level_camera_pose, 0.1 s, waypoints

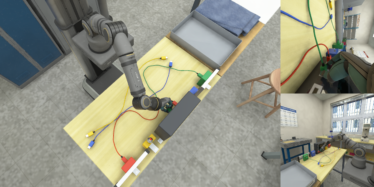R 172 825 237, 48 78 -41, 65 0 76, 3, tips 15 30 103, 14 53 106, 6 38 53. Base. Camera 1695, 2 93 37, 100 -2 0
R543706309548578459565500576003t500500500i500500500m500500500 B500500500

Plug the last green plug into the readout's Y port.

R543706310547577457568500574000t501531483i506466481
